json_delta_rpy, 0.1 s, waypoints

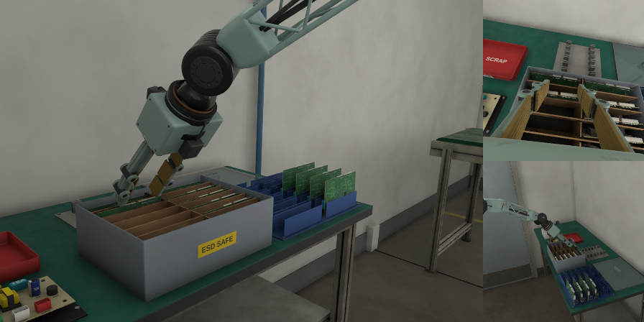R 1200 301 885, 63 3 -78, 4 -100 0, 74. Base. Camera 464 761 1160, 68 -70 -24, -71 -70 2

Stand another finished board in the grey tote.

{"arm": {"position": {"x": -0.2, "y": -0.7, "z": -9.1}, "rotation": {"roll": 0.1, "pitch": -0.1, "yaw": 0.4}, "grip": 0.37}, "base": {"forward": -0.3, "left": -0.1, "turn_left": 0.0}}
